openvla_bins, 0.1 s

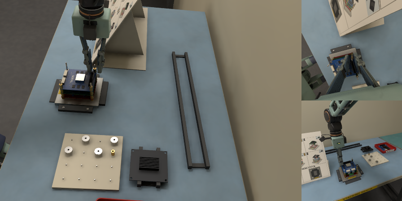R -172 -108 893, -10 68 73, 100 7 6, 18. Base. Camera 675, 9 -68 -73

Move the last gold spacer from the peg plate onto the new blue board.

128 128 128 128 128 128 36 128 128 128
